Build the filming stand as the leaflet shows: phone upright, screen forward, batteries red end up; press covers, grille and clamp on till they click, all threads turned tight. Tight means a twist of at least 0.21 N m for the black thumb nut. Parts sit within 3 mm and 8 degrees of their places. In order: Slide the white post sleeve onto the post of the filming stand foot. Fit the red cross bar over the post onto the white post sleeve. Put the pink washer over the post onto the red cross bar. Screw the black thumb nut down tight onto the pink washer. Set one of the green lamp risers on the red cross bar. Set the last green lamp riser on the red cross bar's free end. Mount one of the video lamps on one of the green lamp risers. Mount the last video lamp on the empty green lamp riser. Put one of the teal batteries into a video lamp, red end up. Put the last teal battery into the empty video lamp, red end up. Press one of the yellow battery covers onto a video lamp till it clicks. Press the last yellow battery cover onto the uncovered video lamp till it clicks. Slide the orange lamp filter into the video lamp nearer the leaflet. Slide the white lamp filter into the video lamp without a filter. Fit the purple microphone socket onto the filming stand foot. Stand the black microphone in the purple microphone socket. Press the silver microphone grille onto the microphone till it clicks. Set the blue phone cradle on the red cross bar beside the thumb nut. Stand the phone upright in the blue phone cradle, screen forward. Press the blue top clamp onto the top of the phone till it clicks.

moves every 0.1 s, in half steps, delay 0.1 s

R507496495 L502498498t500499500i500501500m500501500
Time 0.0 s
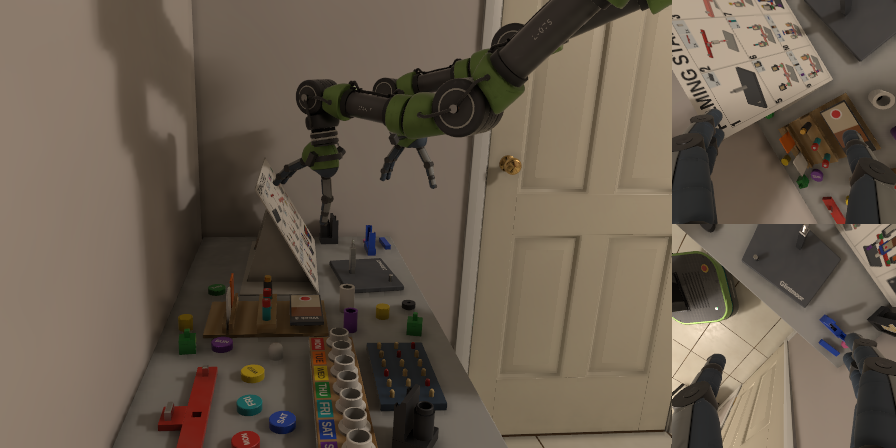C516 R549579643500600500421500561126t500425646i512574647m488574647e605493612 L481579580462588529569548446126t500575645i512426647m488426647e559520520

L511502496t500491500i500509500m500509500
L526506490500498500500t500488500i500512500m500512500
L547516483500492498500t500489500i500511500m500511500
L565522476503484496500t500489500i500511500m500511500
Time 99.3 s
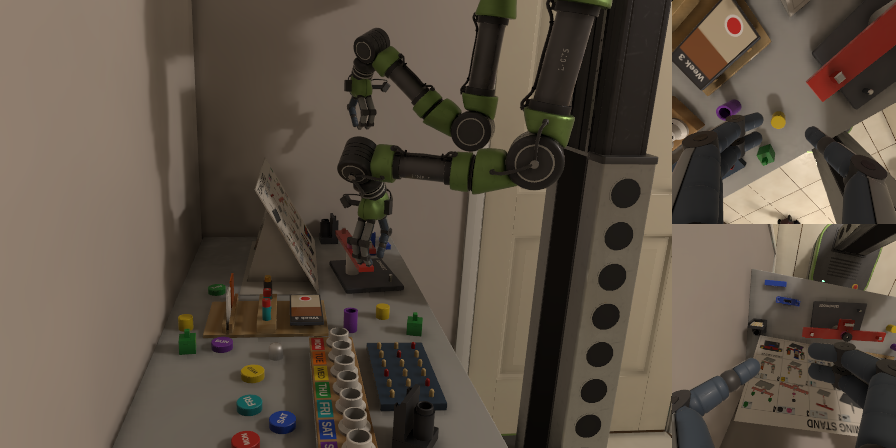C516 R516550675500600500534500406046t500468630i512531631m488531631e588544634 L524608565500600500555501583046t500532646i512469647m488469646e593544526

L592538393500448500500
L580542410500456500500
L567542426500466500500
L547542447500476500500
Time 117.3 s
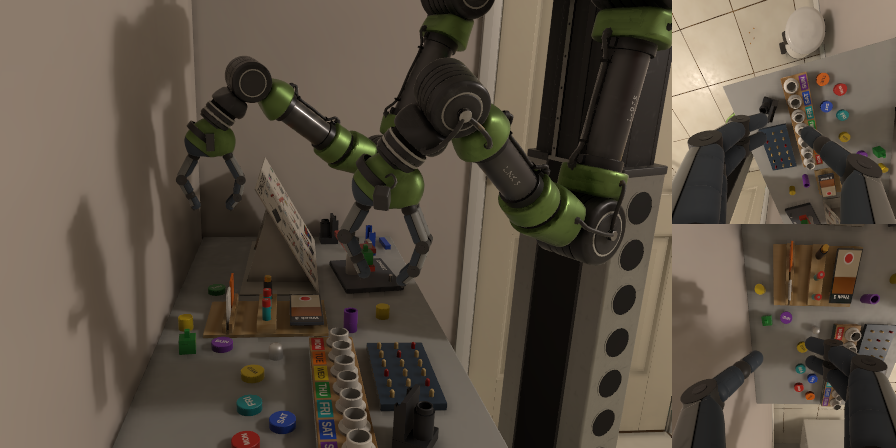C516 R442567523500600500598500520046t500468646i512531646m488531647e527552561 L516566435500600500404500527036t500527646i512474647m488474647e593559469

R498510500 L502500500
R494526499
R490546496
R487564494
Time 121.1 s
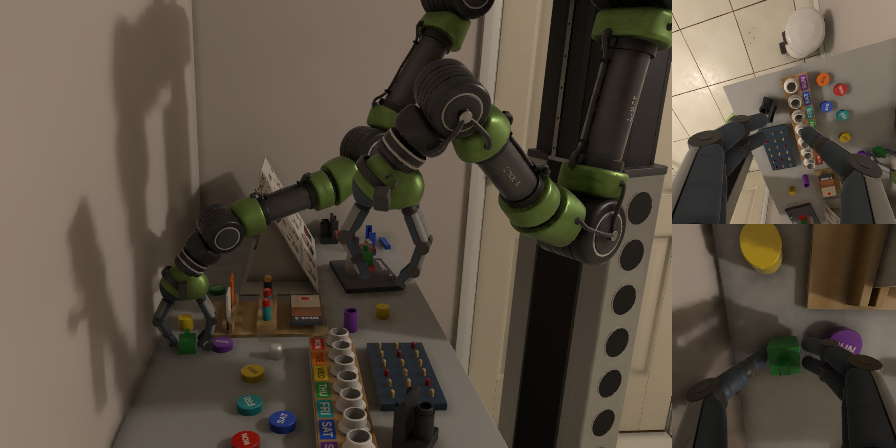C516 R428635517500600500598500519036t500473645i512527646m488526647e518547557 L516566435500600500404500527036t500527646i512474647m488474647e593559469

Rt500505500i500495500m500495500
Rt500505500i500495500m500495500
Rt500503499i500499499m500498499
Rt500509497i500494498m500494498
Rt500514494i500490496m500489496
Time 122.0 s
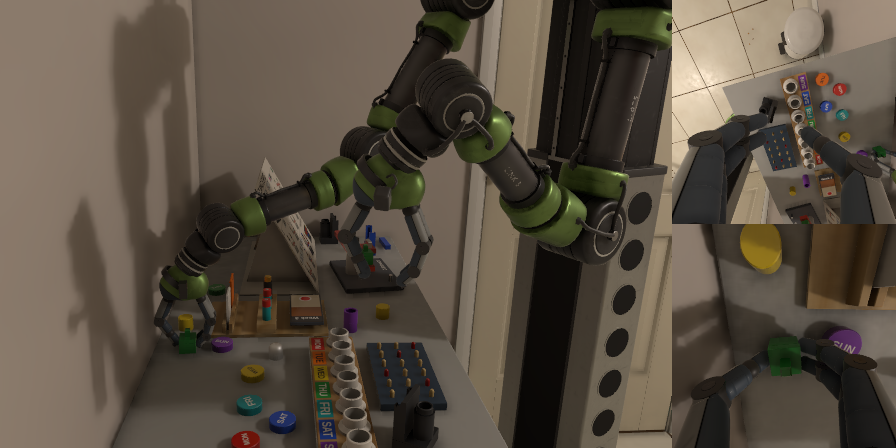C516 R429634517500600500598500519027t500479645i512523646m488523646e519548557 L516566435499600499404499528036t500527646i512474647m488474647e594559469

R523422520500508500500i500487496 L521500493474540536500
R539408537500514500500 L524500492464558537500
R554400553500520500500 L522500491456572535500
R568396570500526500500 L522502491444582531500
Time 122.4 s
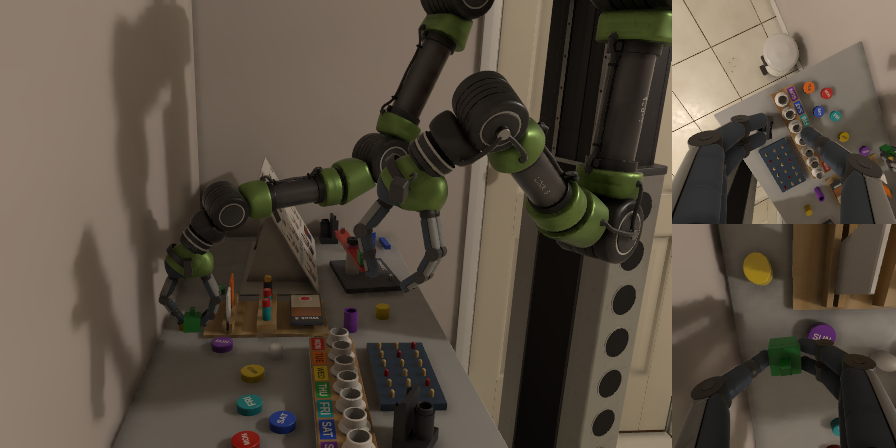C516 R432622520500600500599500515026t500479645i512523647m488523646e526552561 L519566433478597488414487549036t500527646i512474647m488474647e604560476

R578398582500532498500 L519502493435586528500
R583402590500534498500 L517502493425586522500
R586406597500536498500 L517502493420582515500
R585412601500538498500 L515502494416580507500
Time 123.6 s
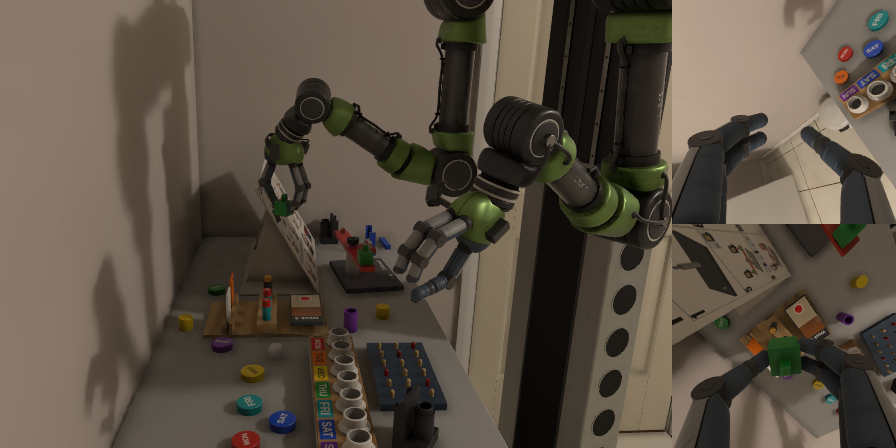C516 R473577571500600499587499451026t500479645i512522647m488523646e564560579 L526566427430557457539581544036t500527646i512474647m488474647e621559488

R573458635500544498500 L513498492420564444500
R571466639502546498500 L513498492425566439500
R566476642502546498500 L514498490432566434500
R563488646502546498500 L512496490439568429500
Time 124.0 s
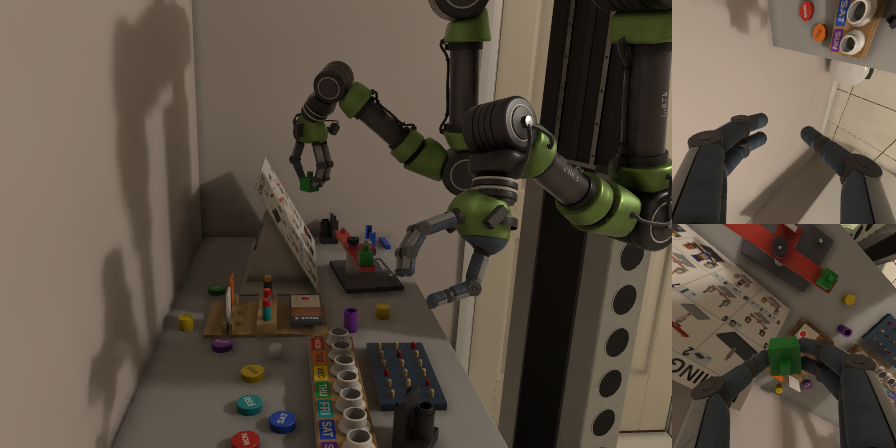C516 R486569595500600498571498429026t500479645i512522647m488523646e571560577 L528566426432559457570569483036t500527646i512474647m488474647e624559486

R559502647500546498500 L510496489447572425500
R555520647500546498500 L510496487458574422500
R550538644502544498500 L512496488468578420500
R543564637502540498500 L512496488478582422500
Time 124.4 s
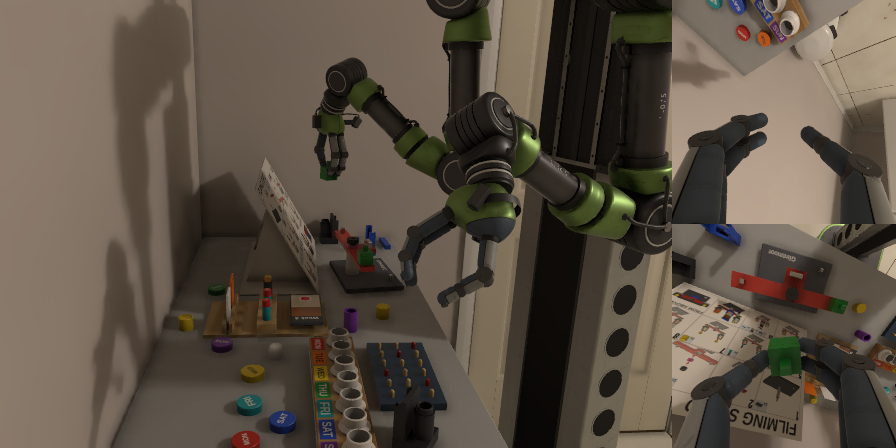C516 R497569620500600497549497413026t500479645i512522647m488523646e570560574 L530566424443573463572522434036t500527646i512474647m488474647e621559483

R537580620502534498500 L512496488486580427500
R525564581502522498500 L510498489492556448500
R514536541t500513496 L507498493496530473500
R504512515502504500500
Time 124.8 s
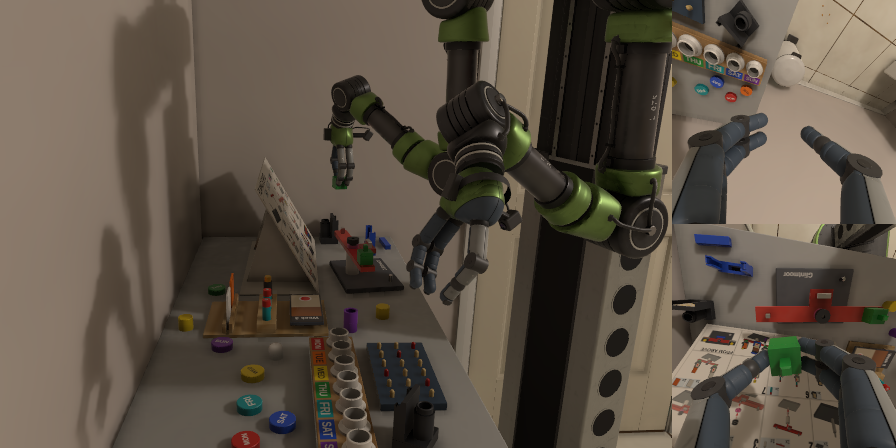C516 R503580640500600497530497405026t500479645i512522647m488522646e567560573 L531566422465590475536489408036t500527646i512474647m488474647e614560481

L504500499
hold
hold
R502500500
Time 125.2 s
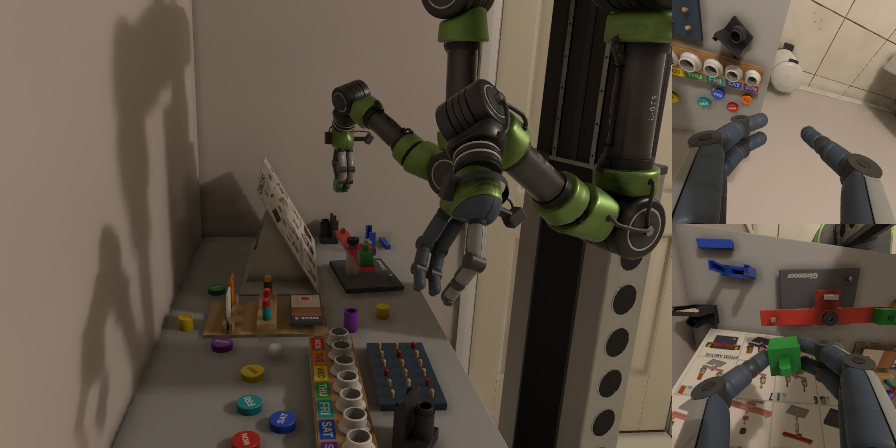C516 R504582642500600498528498404027t500478645i512522646m488522646e567560573 L532566422468592476532487406036t500527646i512474647m488474647e613560481

hold
R502502500
hold
hold
hold
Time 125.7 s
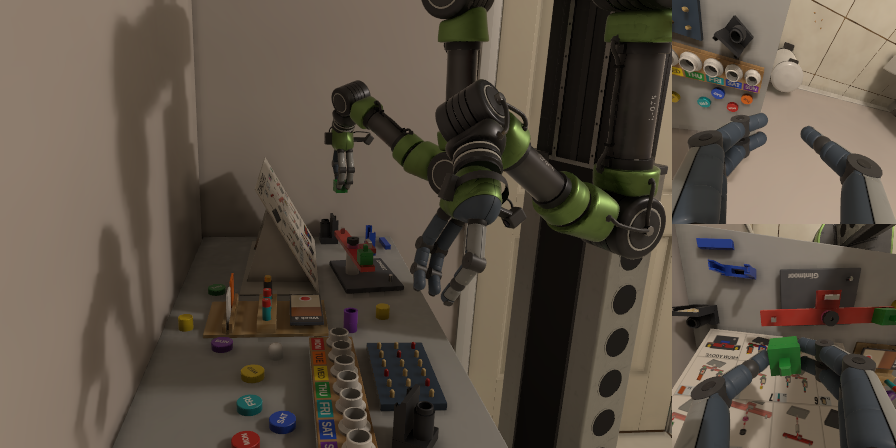C516 R504582642500600498528498404027t500478645i512522646m488522646e567560573 L532566422467592476532487406036t500527646i512474647m488474647e613560481

R507542517500506500500 L507498495503528480500
R511584534500510500500 L510498489507554459500
R512606536500510500500 L510498485512566449500
R508600526500508500500 L510498485518558452500
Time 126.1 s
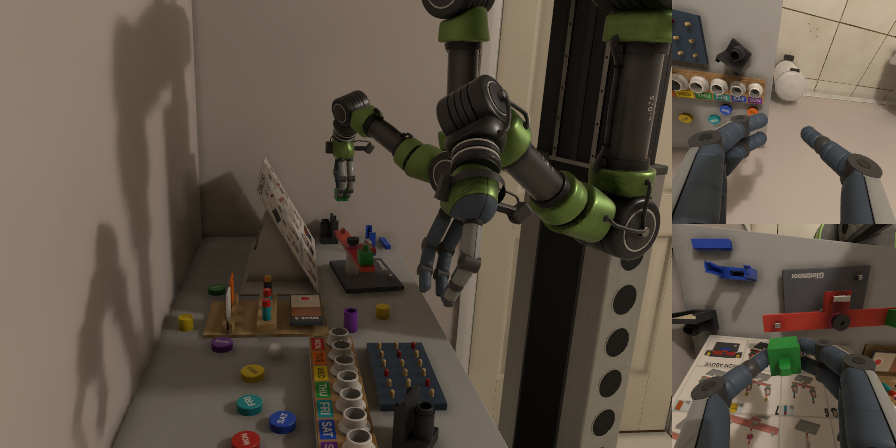C516 R505591645500600497524497403027t500478645i512522646m488522646e567560572 L533566421478596484511486402036t500527646i512474647m488474647e611560480

R506580513 L512498486521542461500
R503560507 L514496486519530471500
R504534503 L512496490513516482500
hold
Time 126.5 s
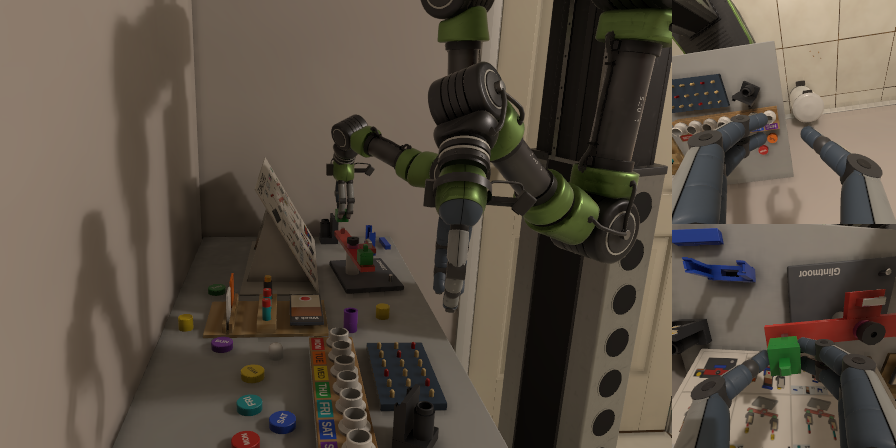C516 R505605648501600497522497402027t500478645i512522646m488522646e568560571 L535566419498600499484498401036t500527646i512474647m488474647e600560474

hold
hold
hold
L502500500
hold
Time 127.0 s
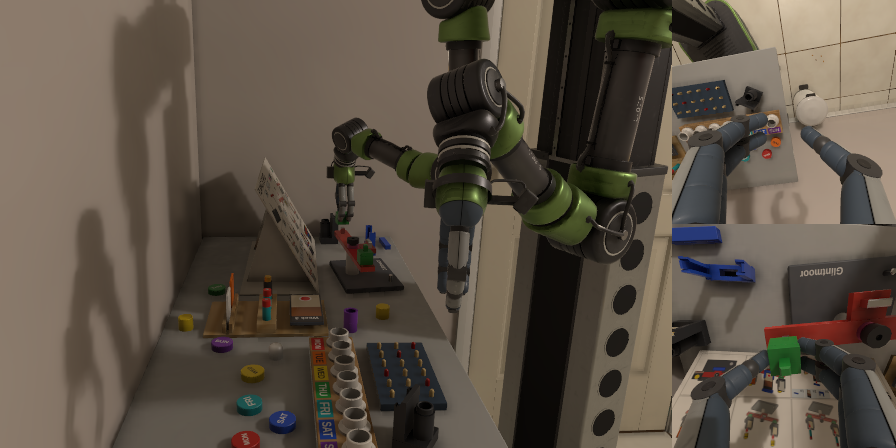C516 R505606648500600497522497402027t500478645i512522646m488522646e568560571 L536566419500600500483500402036t500527646i512474647m488474647e598560473

hold
L504502499
hold
hold
hold
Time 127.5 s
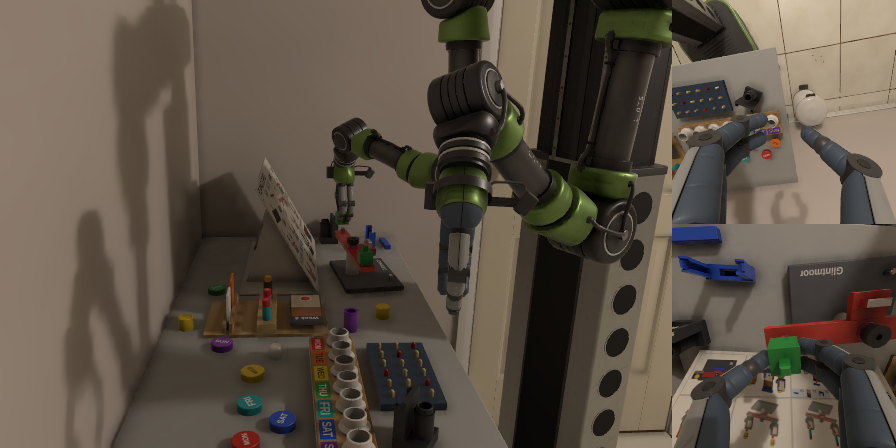C516 R505606648500600497522497402027t500478645i512522646m488522646e568560571 L536566418500600500483500402036t500527646i512474647m488474647e599560473

hold
R502502500
R504504499
R507508497500502502500
R507508497
R507510497i500486495m500487496 L502498500
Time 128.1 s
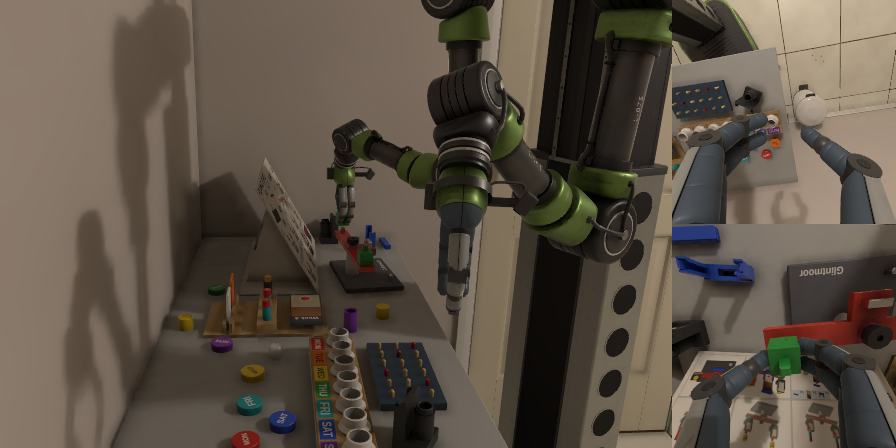C516 R506607648500600497521498402027t500478645i512522646m488522646e569560570 L536566419500600500483500402036t500527646i512474647m488474647e599560473

R504510499
R502512500
R502512500
R502512500
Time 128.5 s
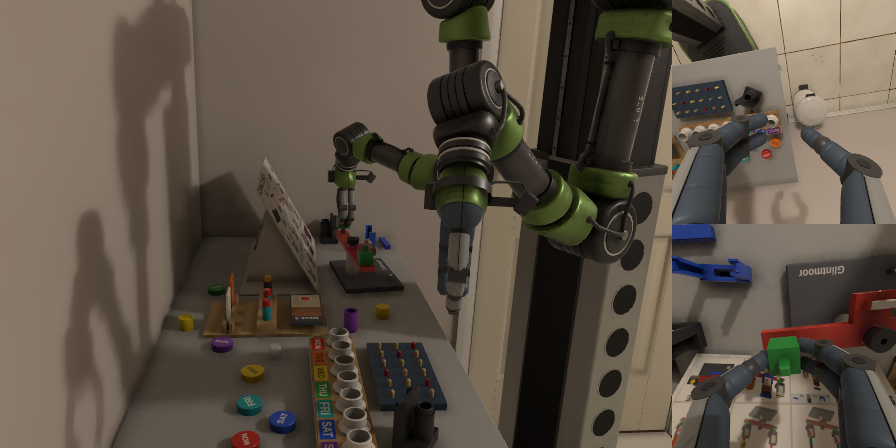C516 R506609647500600497521497402026t500478645i512522646m488522646e569560569 L536566418500600500483500402036t500527646i512474647m488474647e599560473

R502512500
R502512500
R502512500
R502512500
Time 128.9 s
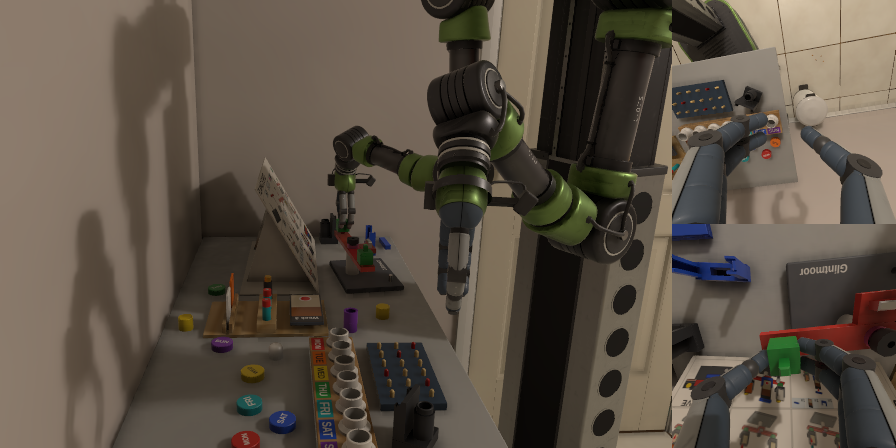C516 R506611647500600497521497402026t500478645i512522646m488522646e569560569 L536566418500600500483500402036t500527646i512474647m488474647e599560473

R502512500
hold
hold
hold
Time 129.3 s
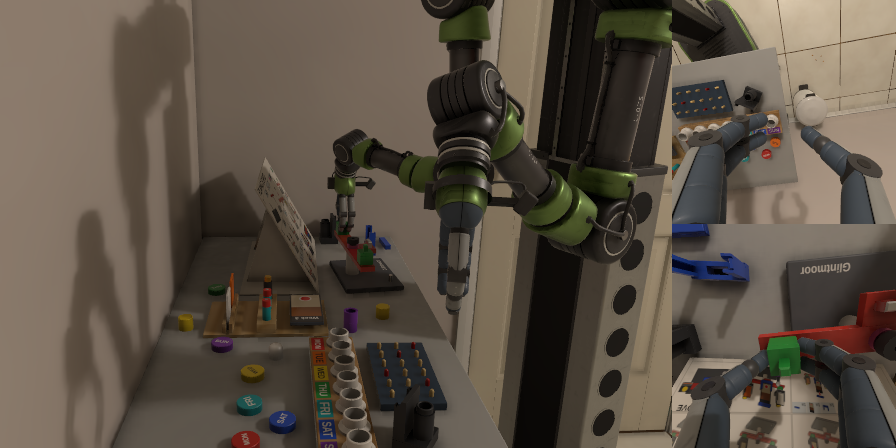C516 R506613647500600497521498402026t500478645i512522646m488522646e569560569 L536566418500600500483500402036t500527646i512474647m488474647e599560473

Rt500510497i500490497m500490497
Rt500504499i500497499m500497499
Rt500499500i500501500m500501500
Rt500498500i500502500m500502500
Rt500497500i500503500m500503500
Rt500496500i500504500m500504500
R502498500t500488500i500512500m500511500
Rt500481500i500518500m500518500
Rm500516500
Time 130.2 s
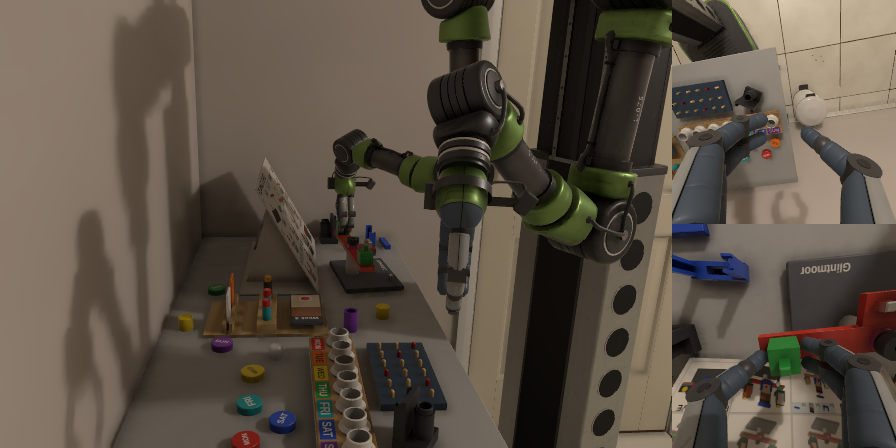C516 R506613647500600497521497402040t500471645i512528646m488528647e569560569 L536566418500600500483500402036t500527646i512474647m488474647e599560473

Rt500490500
Ri500504500
hold
R502496500
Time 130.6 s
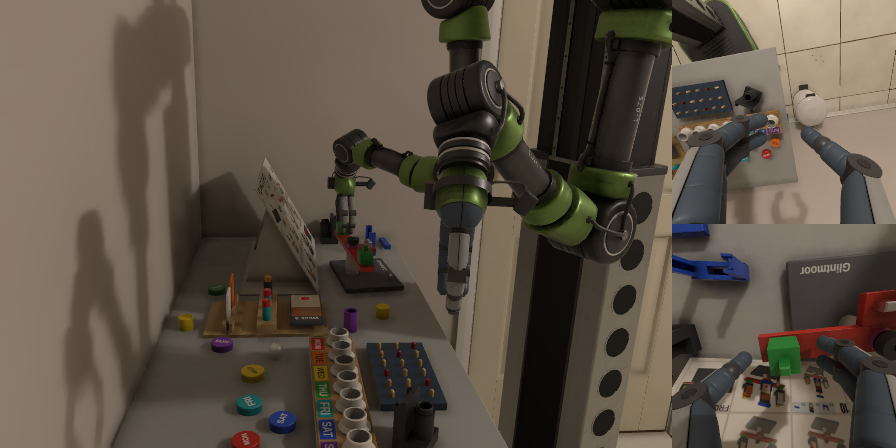C516 R506613647500600497521497402071t500455645i512543646m488544647e569560569 L536566418500600500483500402036t500527646i512474647m488474647e599560473

R502484500
R502466500
R499444494500498500500
R491430478500492500500
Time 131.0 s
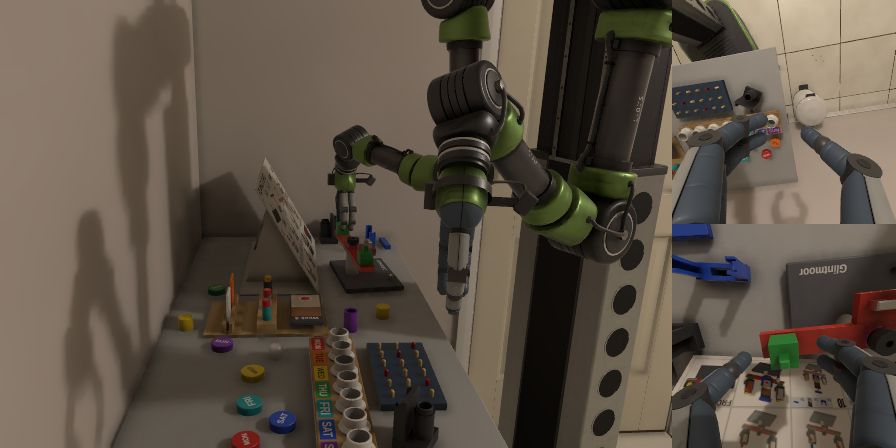C516 R506609647500600497521498402071t500455645i512543646m488544647e569560569 L536566418500600500483500402036t500527646i512474647m488474647e599560473

R475434443500482500500
R460446408500470500500
R450460381500462500500
R447470364500456500500
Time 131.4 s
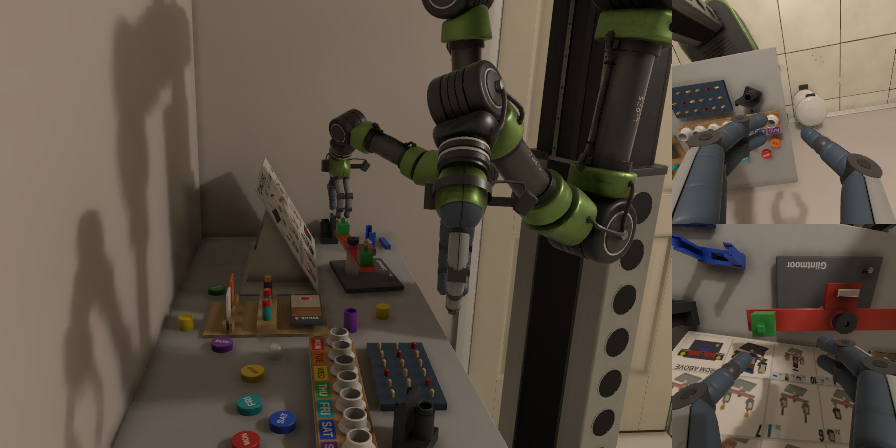C516 R501598636500600498533498406071t500455645i512543646m488544647e572559569 L536566419500600500483500402036t500527646i512474647m488474647e599560473

R448478356500452502500
R451486352498450502500
R456490349498450502500
R462494348498450500500
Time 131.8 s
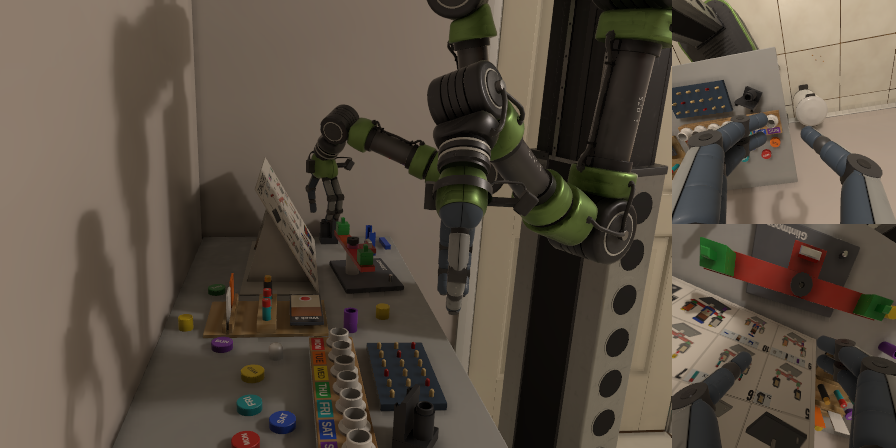C516 R491595611500600499558499419071t500455645i512543646m488544647e580558571 L536566418500600500483500402036t500527646i512474647m488474647e599560473

R468496345498448500500
R473498344498446500500
R479500343498446502500
R485502344498446502500
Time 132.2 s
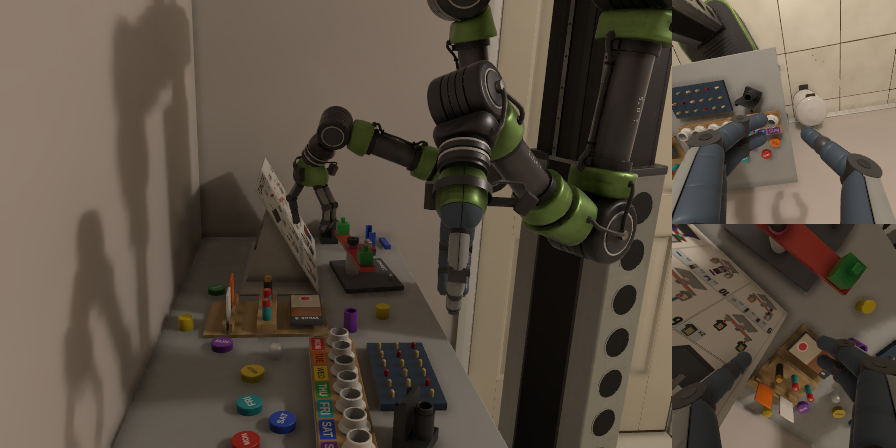C516 R485594584501600500581499441071t500455645i512543646m488544647e583558579 L536566418500600500483500402036t500527646i512474647m488474647e599560473

R493504343498446502500
R501504342498446500500
R510506341498446500500
R516508340498444500500
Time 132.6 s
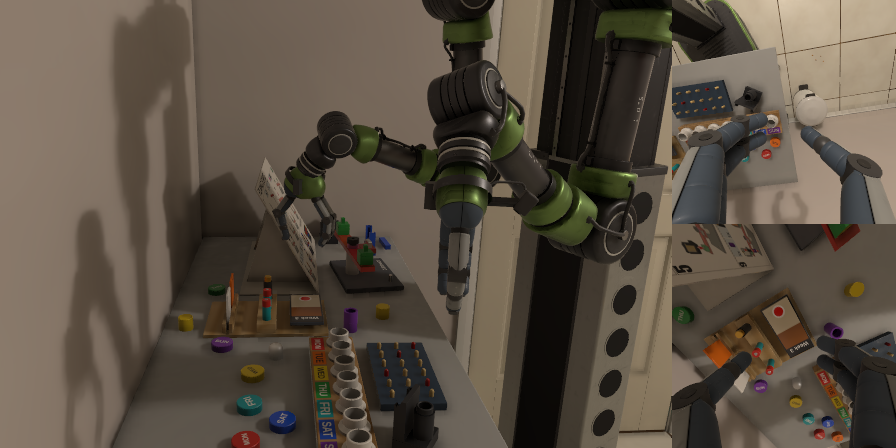C516 R484594557501600501595499470071t500455645i512543646m488544647e578559585 L536566418500600500483500402036t500527646i512474647m488474647e599560473

R522510341498444500500
R530510343496444499500
R537512346496444499500
R545514347498446500500
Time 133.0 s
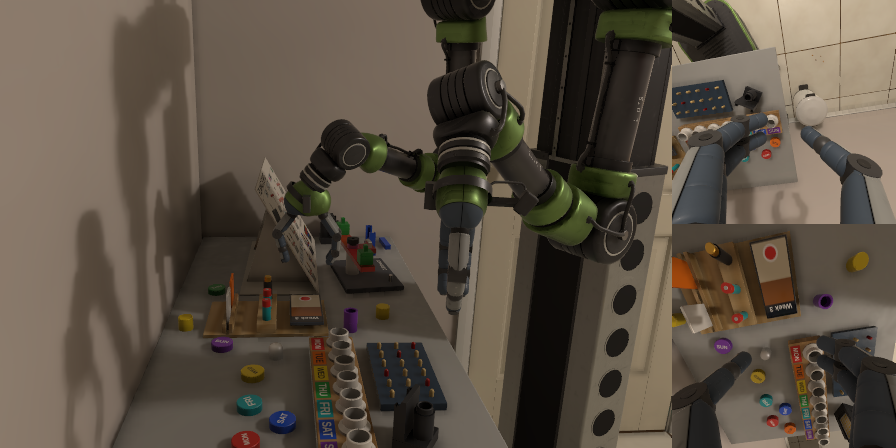C516 R488596529501600501600499504071t500455645i512543646m488544647e569560585 L536566418500600500483500402036t500527646i512474647m488474647e599560473

R551514350498446500500
R557516351498446500500
R564518354498446500500
R570520357498448500500
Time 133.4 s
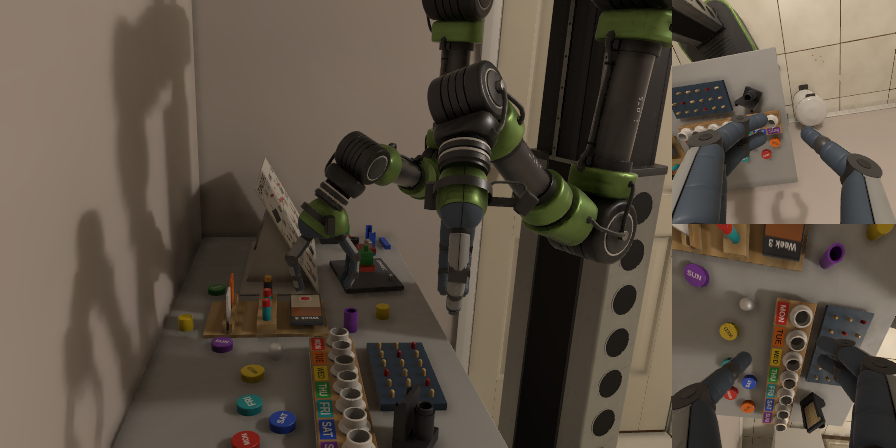C516 R496599503501600501593499536071t500455645i512543646m488544647e561561579 L536566418500600500483500402036t500527646i512474647m488474647e599560473

R575522362498448500500
R581524365496450499500
R586526368496450499500
R590528373498452500500
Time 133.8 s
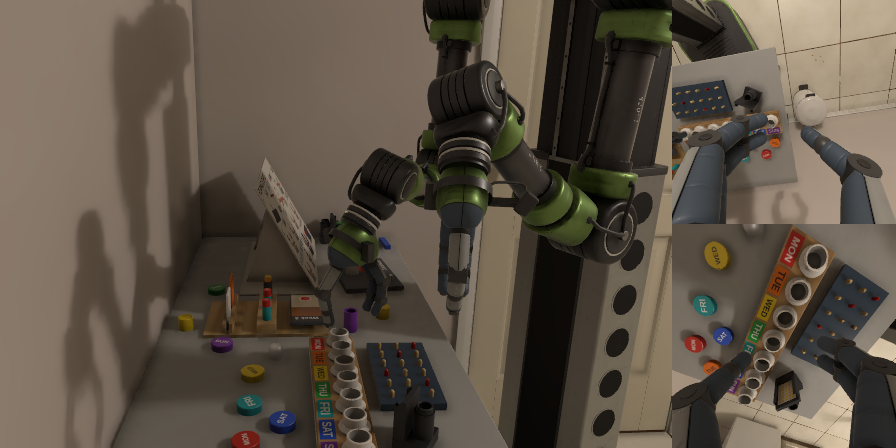C516 R509603478500600501578499563071t500455645i512543646m488544647e557560569 L536566418500600500483500402036t500527646i512474647m488474647e599560473

R588532381498454500500
R587534388498456500500
R578538405498462500500
R567540424498470500500
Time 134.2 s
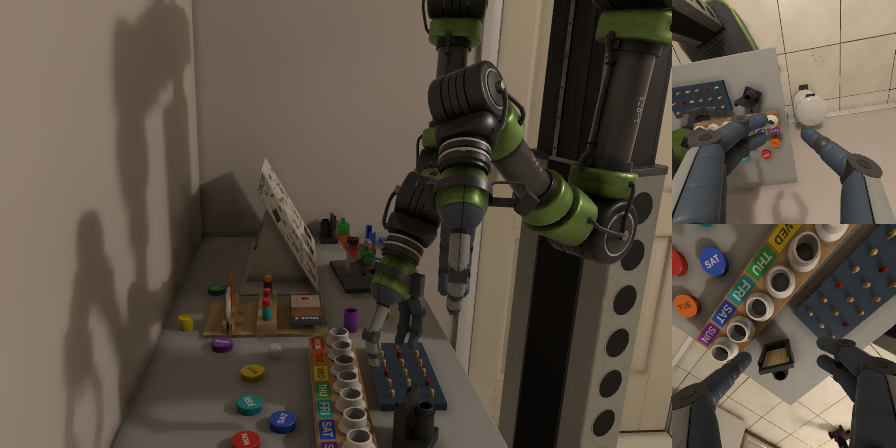C516 R524608457499600501558499582071t500455645i512543646m488544647e555558556 L536566418500600500483500402036t500527646i512474647m488474647e599560473

R547540449498478498500
R532536467498486498500
R517524484
hold
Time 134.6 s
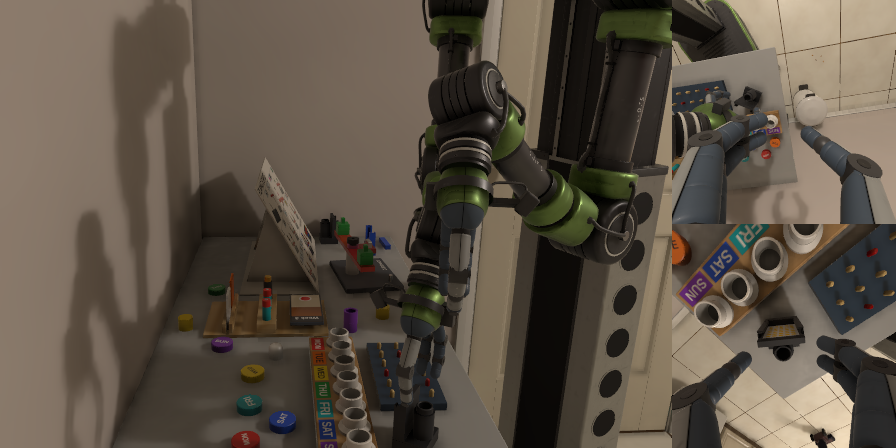C516 R532615448500600501547499588071t500455645i512543646m488544647e556556548 L536566418500600500483500402036t500527646i512474647m488474647e599560473

R502502500
hold
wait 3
R499496504
hold
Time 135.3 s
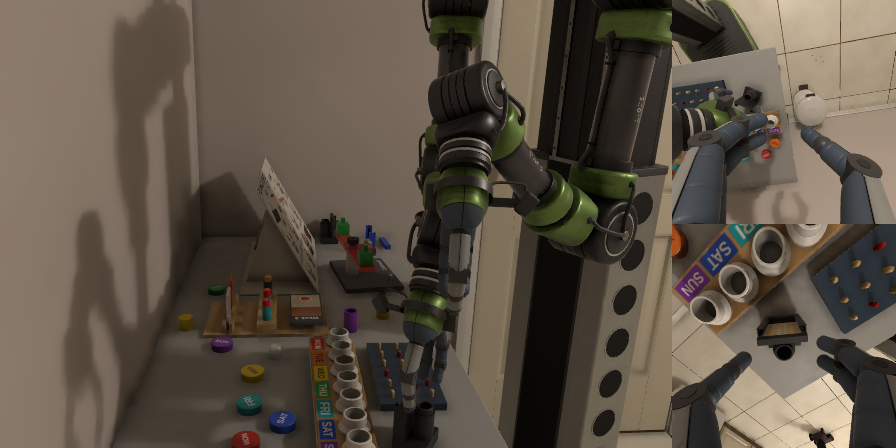C516 R533616447500600501547499588071t500455645i512543646m488544647e556555548 L536566418500600500483500402036t500527646i512474647m488474647e599560473

hold
hold
R500510502
R500524502
R500538502
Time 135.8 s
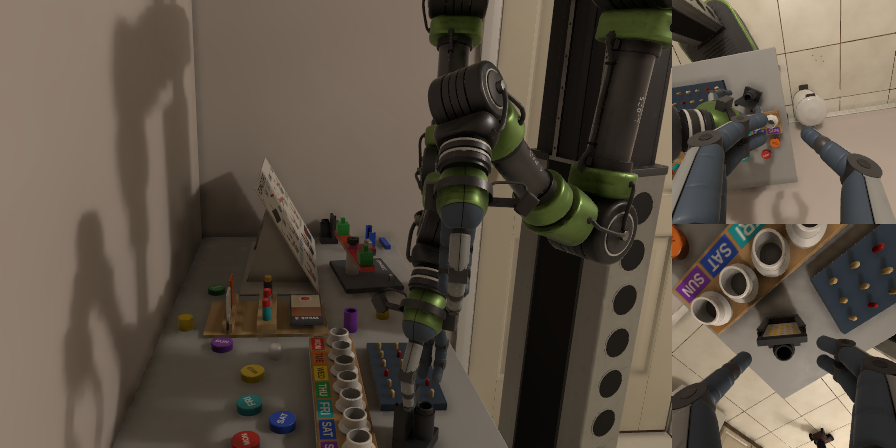C516 R533616447500600501547499588071t500455645i512543646m488544647e556555548 L536566418500600500483500402036t500527646i512474647m488474647e599560473

R498548502498500502500
R498558502
R497564504
R499560504
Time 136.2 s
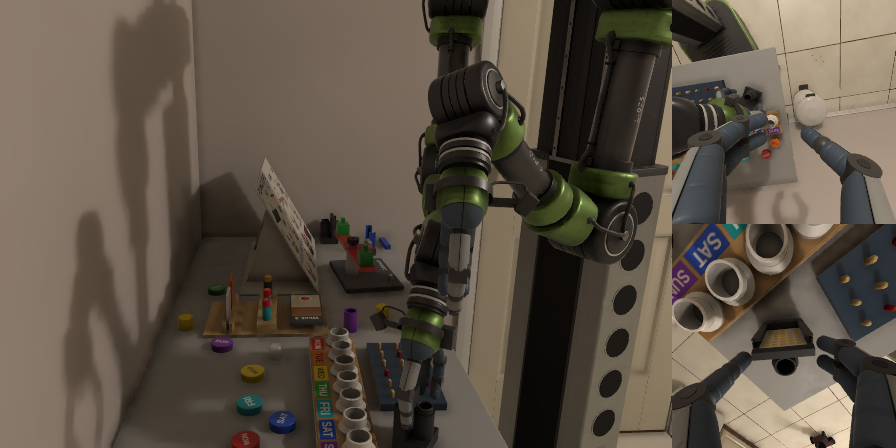C516 R532625447500600500547500588071t500455645i512543646m488544647e555555547 L536566418500600500483500402036t500527646i512474647m488474647e599560473

R501554504
R502542502
R502530502
R500516502
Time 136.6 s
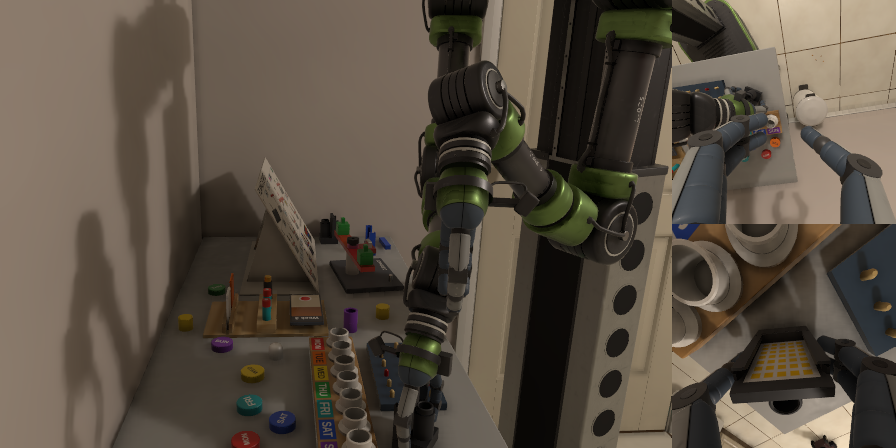C516 R532635448500600500547500588071t500455645i512543646m488544647e555554545 L536566418500600500483500402036t500527646i512474647m488474647e599560473

hold
hold
R502498502
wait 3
Rt500505500i500495500m500495500
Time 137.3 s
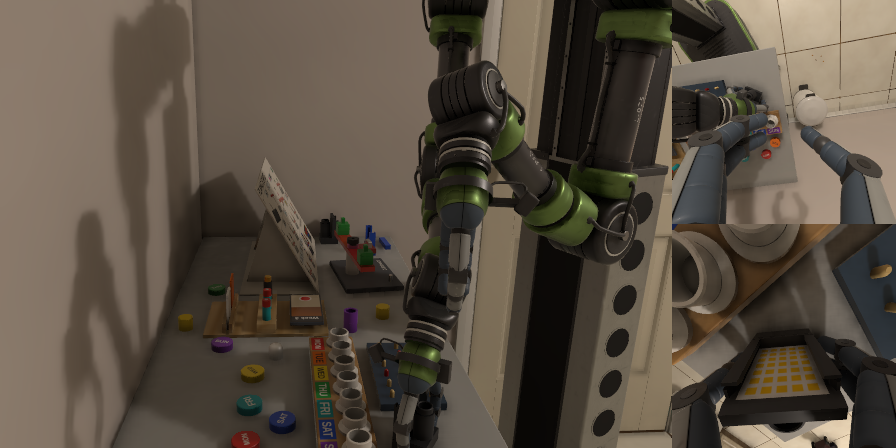C516 R532637447500600500547500588071t500455645i512543646m488544647e555554544 L536566418500600500483500402036t500527646i512474647m488474647e599560473

hold
Rt500505500i500495500m500495500
Rt500505500i500495500m500495500
Rt500505500i500495500m500495500
Rt500505500i500495500m500495500
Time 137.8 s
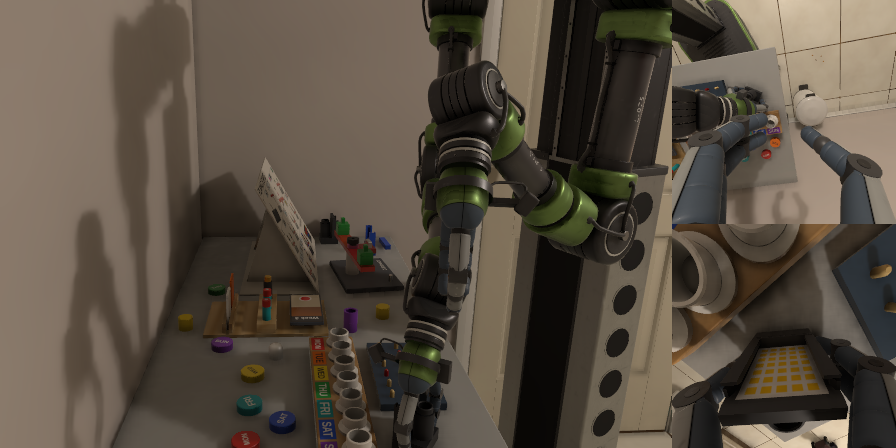C516 R532637447500600500547500588060t500461645i512538647m488538647e555554544 L536566418500600500483500402036t500527646i512474647m488474647e599560473

Rt500505500i500495500m500495500
Rt500505499i500497499m500497499
Rt500515497i500489498m500489498
Rt500525493i500481496m500481496
R500490502t500527491i500478495m500479495
R499474504t500527492i500477495m500477495
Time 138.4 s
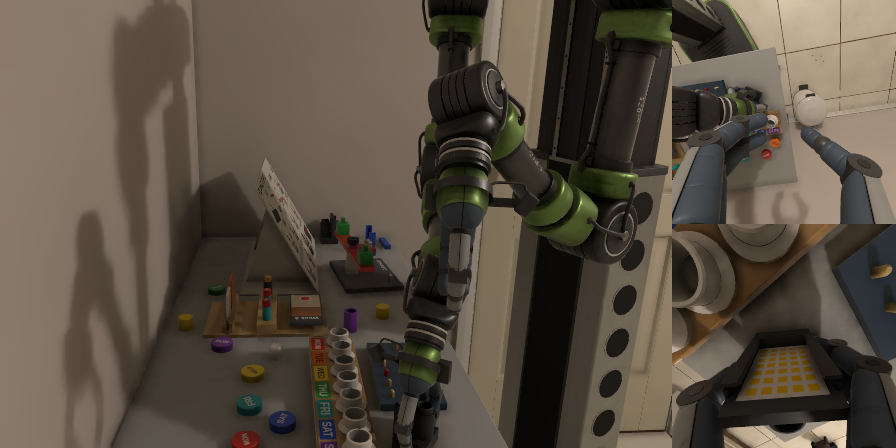C516 R532637447500600500547500588052t500466645i512535646m488535646e555554544 L536566418500600500483500402036t500527646i512474647m488474647e599560473

R494454511500504500500
R487434520500512500500
R473420540500524500500 L501498504
R459412562500538500500
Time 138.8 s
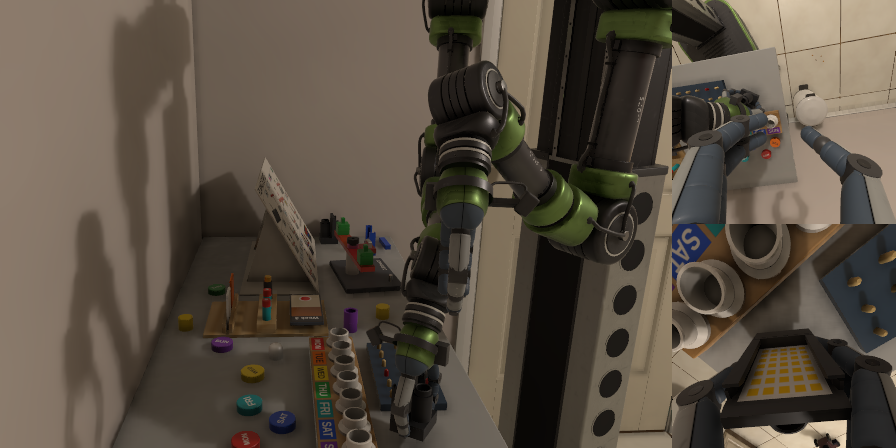C516 R530629449500600500550500586052t500466645i512535646m488535646e555555547 L536566418500600501483500402036t500527646i512474647m488474647e599560473

R444410584500550500500
R434410597500558500500
R426414608500562500500
R423418611502562500500
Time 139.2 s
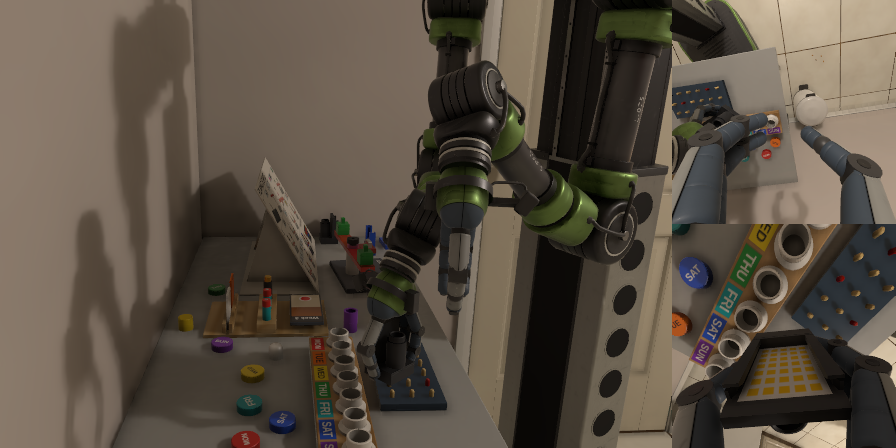C516 R521613464500600499574501568052t500466645i512535646m488535646e556558558 L536566418500600501483500402036t500527646i512474647m488474647e599560473

R423422615502562500500
R421424615502560500500
R420428617502560500500
R418430616502558500500
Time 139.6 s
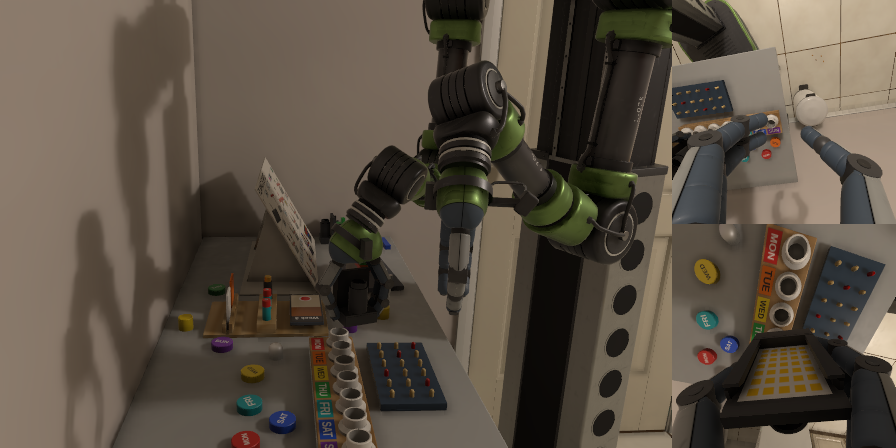C516 R507599483500600499593500536052t500466645i512535646m488535646e557560567 L536566418500600500483500402036t500527646i512474647m488474647e599560473

R418430618502556500500
R418430618502552500500
R418428616502548500500
R418428616502544502500
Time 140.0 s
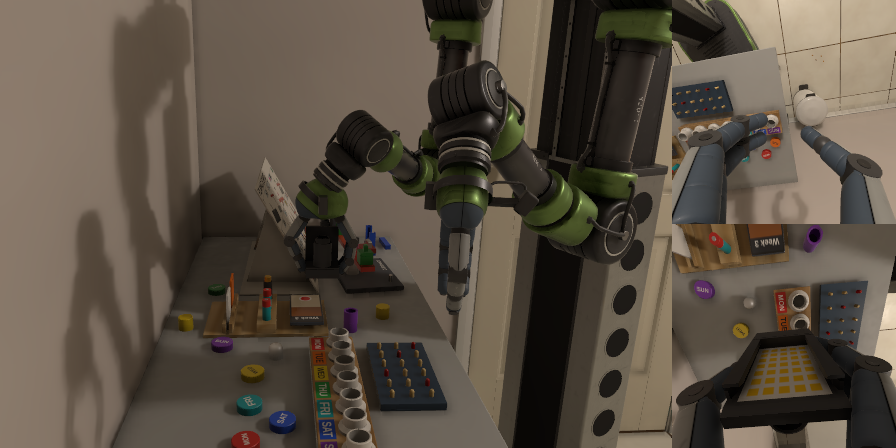C516 R492587504500600499600500504052t500466645i512535646m488535646e557560572 L536566418500600500483500402036t500527646i512474647m488474647e599560473

R421428615502540502500
R423430611502534500500
R431436600502526500500
R440442585502516500500
